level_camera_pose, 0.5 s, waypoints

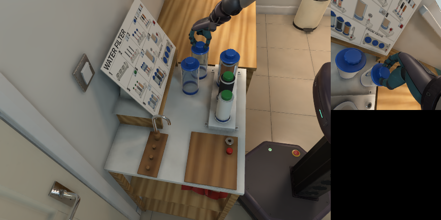R 89 680 812, 0 100 0, -85 0 53, 35, tips 16 21 124, 24 71 125, 6 71 125, -10 40 63, -21 39 57. Base. Camera 868, -8 82 57, 100 9 0
R522670453500600500415500553035t500500500i500500500m500500500r500500500l500500500 B500500500

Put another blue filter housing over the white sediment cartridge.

R522652453500600500415500553020t502530491i498485496m500485495r500501495l500501496
